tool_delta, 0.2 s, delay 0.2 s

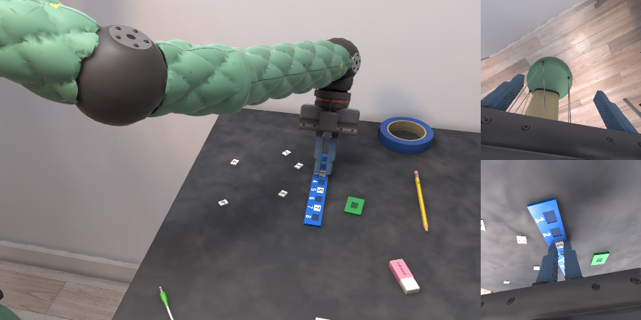R 152 608 804, -11 90 -43, 97 0 -24, 11. L -474 326 969, 0 100 0, 59 0 -81, 110. Camera 1390, -1 59 81, 100 2 0

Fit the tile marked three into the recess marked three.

R500502502500498500489 L500500500
